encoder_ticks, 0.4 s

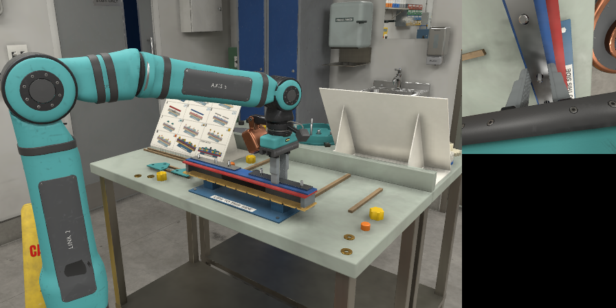R joints 32 -8 109 0 78 -107, 496 -275 94, 0 0 -100, -97 26 0, 27. Base. Camera -461 -635 477, 85 44 -30, 46 -89 -3
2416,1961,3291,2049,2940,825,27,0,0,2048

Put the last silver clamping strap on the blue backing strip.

2415,1961,3291,2049,2940,826,42,0,0,2048
